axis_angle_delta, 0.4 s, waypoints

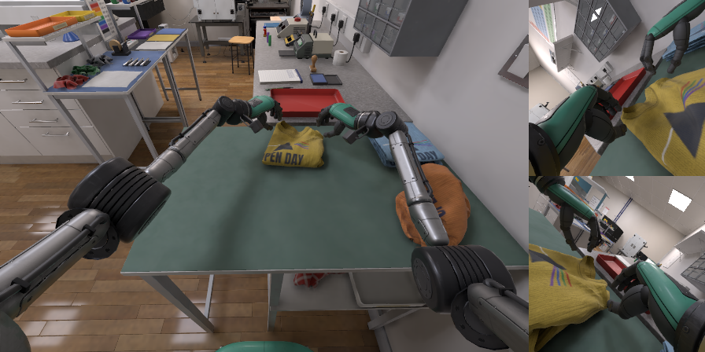R 710 -195 957, 46 26 -85, 73 43 53, 26, tips 15 26 124, 21 67 126, 4 67 126, -13 68 122, -28 70 109. L 746 -33 960, 38 -37 -85, -60 60 -53, 26, tips 15 -26 124, 21 -68 126, 4 -68 125, -13 -68 122, -28 -70 110. Base. Head 0 42. Camera 116 -1 1352, 69 0 -72, 0 -100 0

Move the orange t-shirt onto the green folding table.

right position: -5.3 -2.8 7.4; rotation: -0.32 0.66 -0.68 7.7; gripper: 2.6; thumb: 0.0 -0.1 0.0; index: 0.0 0.1 0.0; middle: 0.0 0.0 0.0; ring: 0.0 0.0 0.0; little: 0.0 0.0 0.0
left position: -7.1 5.3 6.9; rotation: 0.47 0.61 0.64 8.0; gripper: 2.7; thumb: 0.0 0.0 0.0; index: 0.0 0.0 0.0; middle: 0.0 0.0 0.0; ring: 0.0 0.0 0.0
base: 0.0 0.0 0.0
head: 0.0 0.1
